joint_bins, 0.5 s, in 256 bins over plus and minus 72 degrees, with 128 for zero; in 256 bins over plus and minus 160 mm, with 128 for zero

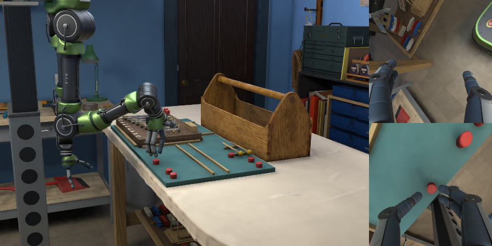R joints 37 -12 130 38 -106 115, 347 -349 1019, -4 -4 -100, -74 -67 5, 32, tips 0 -25 145, 12 24 147, -12 24 146. L joints 87 -5 59 -3 -71 -63, 161 451 664, 54 2 -84, -74 -47 -49, 126, tips 0 75 145, 12 -74 147, -12 -74 147. Torso joints 753. Base. Camera -150 -1919 1528, 35 91 -23, 93 -36 0

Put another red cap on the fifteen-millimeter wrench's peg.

128 126 123 127 134 123 64 128 128 128 128 128 128 128 128 128 128 128 128 128 128 128 255 128 128 128 128 128 128 128 128 128 128 128 128 128
